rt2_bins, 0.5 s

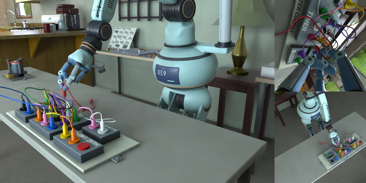R 569 -52 837, 64 0 -76, 76 0 64, 15, tips 0 28 102, 9 2 144, -8 3 144. Base. Camera 977 730 1068, -67 -68 -28, -71 70 -1

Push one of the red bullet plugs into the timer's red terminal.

0 140 129 106 131 126 124 255 128 128 128 128 128 128 128 128 128 128 128 128
